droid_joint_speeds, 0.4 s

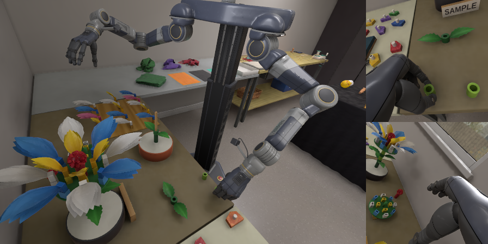R joints 84 72 -65 92 94 -62 -25, 519 -382 365, 31 15 -94, 85 40 34, 96, tips 15 -12 123, 21 106 124, 4 106 125, -13 107 122, -28 104 102. L joints 79 61 -119 78 97 -21 -11, 471 291 22, -3 -37 -93, -100 9 0, 7, tips 15 -30 124, 16 -60 125, 6 -44 72, -10 -40 64, -21 -39 57. Torso joints 678. Base. Camera 925 376 625, -70 -43 -57, -57 82 9

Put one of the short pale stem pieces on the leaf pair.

[0.00, 0.00, 0.00, 0.00, 0.00, 0.00, 0.00, 0.00, 0.000, 0.000, 0.000, 0.000, 0.000, 0.000, 0.000, 0.000, 0.000, 0.000, 0.000, 0.000, 0.000, 0.000, 0.000, -0.12, 0.40, -0.02, 0.48, -0.32, -0.02, 0.68, 1.00, -0.002, 0.007, 0.001, -0.001, -0.005, 0.003, 0.000, -0.001, -0.010, 0.000, 0.000, -0.011, 0.001, 0.000, -0.007, 0.000, 0.000, 0.000, 0.000]
